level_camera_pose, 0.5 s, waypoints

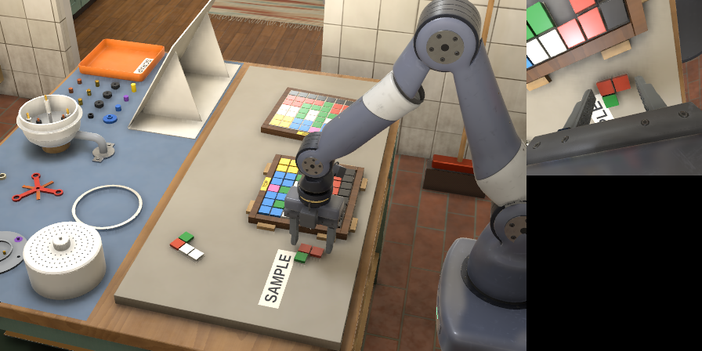R 102 981 1060, 0 100 0, 94 0 -35, 64. Base. Camera 1035, 0 61 80, 100 0 0
R525745515500600500594500465064 B500500500

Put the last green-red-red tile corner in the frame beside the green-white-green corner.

R525748515500600500593500464064
